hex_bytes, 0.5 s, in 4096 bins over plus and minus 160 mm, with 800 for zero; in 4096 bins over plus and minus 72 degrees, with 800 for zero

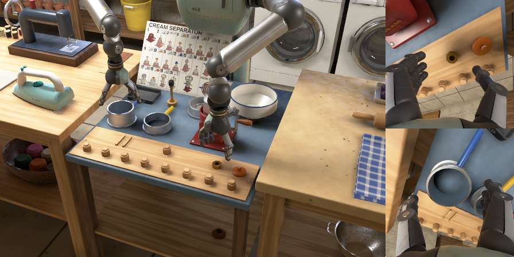R -302 914 1497, 1 100 0, 97 -1 23, 126, tips 0 -76 145, 23 74 146, 0 74 147, -23 74 146. L 79 930 1195, 0 100 3, 61 2 -79, 94, tips 0 57 145, 23 -55 147, 0 -55 147, -23 -54 147. Base. Camera 1010, 0 58 82, 100 1 0

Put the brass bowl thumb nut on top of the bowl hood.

8008008008008008000008008008008008008008008008008008008007DF8418E17F57FA7C6415800800800800800800800800800800800800800800800
